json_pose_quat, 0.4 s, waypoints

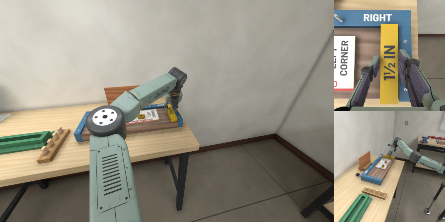R 889 -255 97, 43 -4 -90, -8 -100 0, 37. Base. Camera 242 -27 492, 82 -26 -52, -30 -95 0
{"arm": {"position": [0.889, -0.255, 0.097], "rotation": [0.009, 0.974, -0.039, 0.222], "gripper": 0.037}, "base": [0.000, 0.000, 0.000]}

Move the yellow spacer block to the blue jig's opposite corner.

{"arm": {"position": [0.891, -0.258, 0.095], "rotation": [0.010, 0.974, -0.039, 0.224], "gripper": 0.000}}
